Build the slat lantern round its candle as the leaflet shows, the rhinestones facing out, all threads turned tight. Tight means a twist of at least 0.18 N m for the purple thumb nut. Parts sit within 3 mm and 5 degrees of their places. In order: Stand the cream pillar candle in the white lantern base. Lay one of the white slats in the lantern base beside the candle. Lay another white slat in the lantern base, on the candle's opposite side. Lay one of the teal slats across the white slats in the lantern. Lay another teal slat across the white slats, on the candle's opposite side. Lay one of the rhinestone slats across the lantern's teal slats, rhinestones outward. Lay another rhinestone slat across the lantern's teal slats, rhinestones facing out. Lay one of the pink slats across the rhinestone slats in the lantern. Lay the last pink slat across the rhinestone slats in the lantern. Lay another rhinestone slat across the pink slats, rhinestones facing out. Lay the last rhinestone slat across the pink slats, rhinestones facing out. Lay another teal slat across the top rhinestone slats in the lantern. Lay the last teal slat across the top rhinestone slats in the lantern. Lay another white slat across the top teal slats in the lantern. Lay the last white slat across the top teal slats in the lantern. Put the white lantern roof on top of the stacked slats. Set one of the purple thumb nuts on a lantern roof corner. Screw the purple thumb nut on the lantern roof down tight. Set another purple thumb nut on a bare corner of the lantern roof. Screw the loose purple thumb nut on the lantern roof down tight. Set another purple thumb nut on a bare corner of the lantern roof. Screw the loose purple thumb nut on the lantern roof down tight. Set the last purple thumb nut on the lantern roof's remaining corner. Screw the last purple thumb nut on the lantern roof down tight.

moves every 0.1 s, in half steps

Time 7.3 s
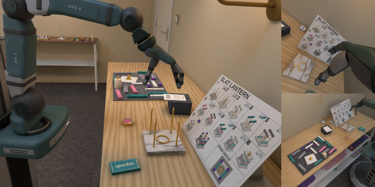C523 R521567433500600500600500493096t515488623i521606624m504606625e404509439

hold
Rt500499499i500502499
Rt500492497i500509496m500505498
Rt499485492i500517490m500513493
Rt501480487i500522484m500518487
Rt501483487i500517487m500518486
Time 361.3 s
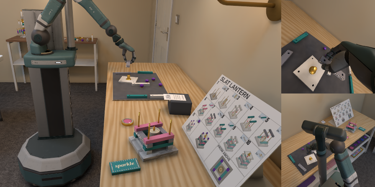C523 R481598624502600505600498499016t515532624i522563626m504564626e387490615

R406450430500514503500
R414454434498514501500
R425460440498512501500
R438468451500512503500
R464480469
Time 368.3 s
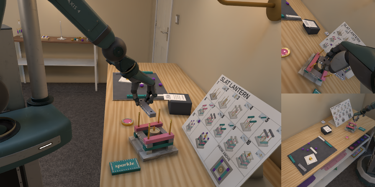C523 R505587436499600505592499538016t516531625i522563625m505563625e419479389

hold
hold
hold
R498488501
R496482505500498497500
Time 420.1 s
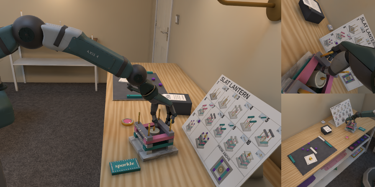C523 R526613443507598484591500541035t515522624i521572625m504572625e418527421

hold
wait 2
R500488500
R500478500
R499482498
hold
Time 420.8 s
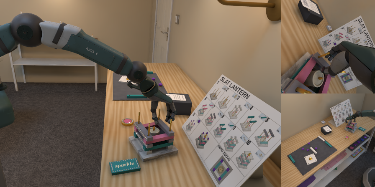C523 R526610443507598484591500541035t515522624i521572625m504572625e417525421

R500500500
hold
R500494500t500494500i500506500m500506500
R500470500t500482500i500518500m500518500
R494442499t500471500i500528500m500524501
R464430494t500468497i500533495m500532497
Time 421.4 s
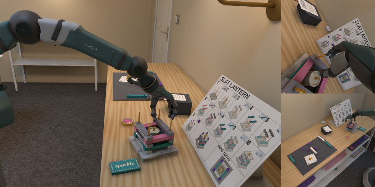C523 R526604443507598484591500541068t515506625i521589626m504588626e416522420

R430434488t501473493i500530490m500527494
R405448484500500503500t501480491
R397462483500500503500m500513493
R408464485t498494496
R427460488t499498498
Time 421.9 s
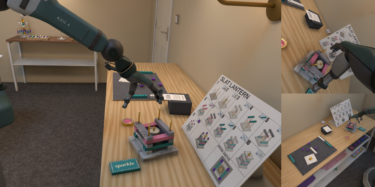C523 R503591439507598484591500542096t515475616i522619616m504619618e397499417

R461474493
R488492496
R500502500
R500500500
hold
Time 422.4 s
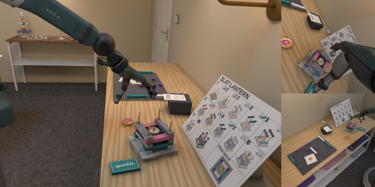C523 R498587438507598484591501542096t515475615i522619616m504620617e393495416

B499500494
B498500482
B498500469
R500500497 B497500457
R500500497 B496500447
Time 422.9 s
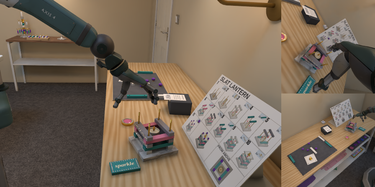C523 R499587425505598483594501534096t515475615i522619616m504620617e392495412

R499500498 B494500438
B494500431
R499500498 B494500426
B494500424
B493500423
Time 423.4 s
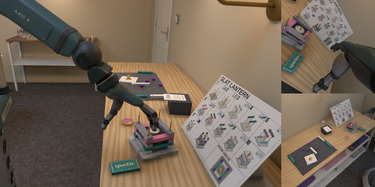C523 R494587384500598482600501508096t515475615i522619616m504620617e387495399

B493500425
B494500428
B495500434
B495500443
B495500453
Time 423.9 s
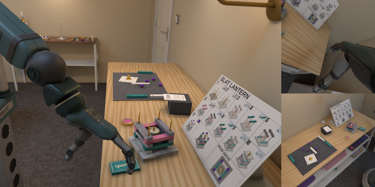C523 R478587347496598483598501483096t515475615i522619616m504620617e379495389

R500498503 B496500463
B498500475
R500500500 B499500488
R501500502 B499500498
B496500501
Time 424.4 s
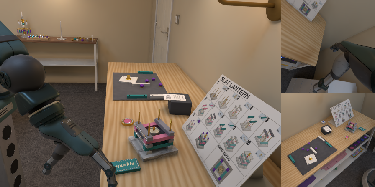C523 R471587337495598483597501475096t515475615i522619616m504620617e376495386

B492500501
B488500501
B484500500
B480500500
B476500499
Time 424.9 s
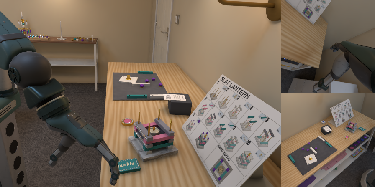C523 R472587345495598483597501475096t515475615i522619616m504620617e376495394

B473500499
B470500499
B466500499
B462500499
B459500500
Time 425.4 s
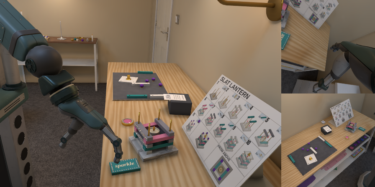C523 R472587362495598483597501475096t515475615i522619616m504620617e376495411

B456500500
B453500500
B450500500
B447500501
B444500501
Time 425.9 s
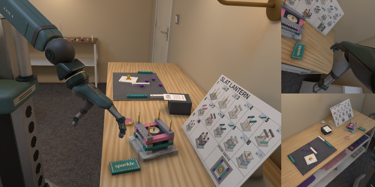C523 R473587388495598483597501475096t515475615i522619616m504620617e377495437

B442500501
B440500501
B437500500
B435500500
B433500501
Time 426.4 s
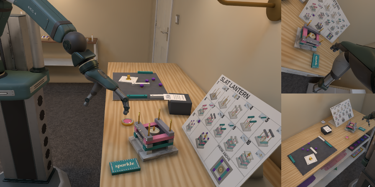C523 R474587422495598483597501475096t515475615i522619616m504620617e377495470

B431500501
B429500501
B428500501
B427500501
B426500500
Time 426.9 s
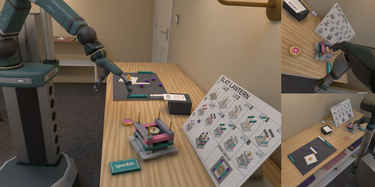C523 R475587461495598483597501476096t515475615i522619616m504620617e378495509

B425500500
B425500501
B424500501
B424500501
B424500500
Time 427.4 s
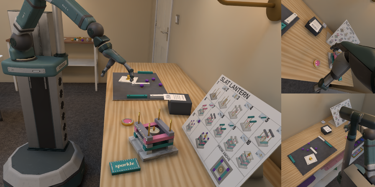C523 R475587502495598483597501476096t515475615i522619616m504620617e379495550

B424500501
B423500501
B425500501
B425500500
B426500500
